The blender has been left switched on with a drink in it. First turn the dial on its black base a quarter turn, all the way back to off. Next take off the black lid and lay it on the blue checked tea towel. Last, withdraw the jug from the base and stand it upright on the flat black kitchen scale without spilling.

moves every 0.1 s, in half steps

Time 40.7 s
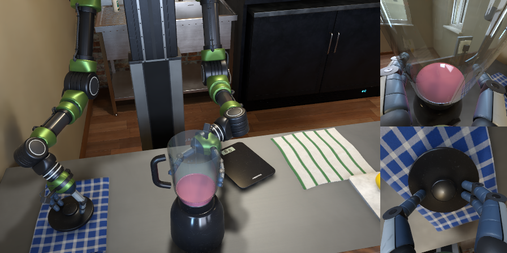C537 R394711433499600501404499528069t500456645i512543647m488542647e397646521 L498662415470518406405500530121t500567646i512427647m488430647e521651549

R500474503 Lt500473503i500516504
R500452506 L500492503
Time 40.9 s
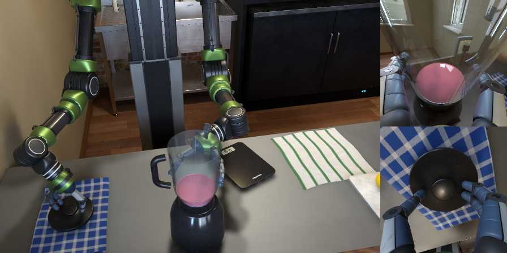C537 R394710432499600501404499528069t500456645i512543647m488543647e397646522 L498662415470518406405500530121t500567646i512427647m488430647e521651549

R500432508 L501482504499500501500
R501418513 L504466507496500501500
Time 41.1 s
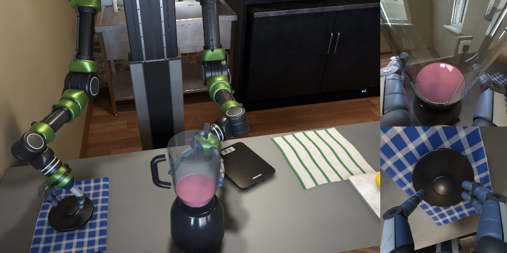C537 R394704433499600500404499528069t500456645i512543647m488543647e397646523 L498661415470518406405500530121t500567646i512427646m488430647e521651549

R500414517 L510448513
R498418521 L522446529493496501500
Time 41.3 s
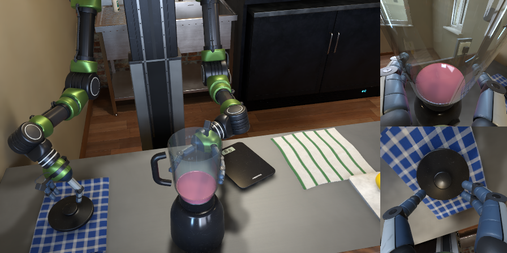C537 R394697434499600500404499528069t500456645i512543647m488543647e397647524 L499658416470517406405500530121t500566646i512427646m488429647e521651549

R498428524 L536458552494492503500
R498442521 L551476570496490501500
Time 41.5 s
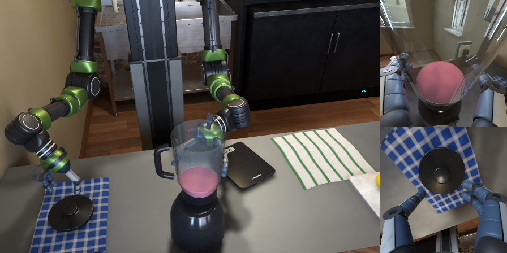C537 R394690435499600500404499528069t500456645i512543647m488543647e397647524 L502654419472516405404500528121t500566646i512427646m488429647e521653553

R500454517 L560486583497488500500
R500468511 L566498589497486500500
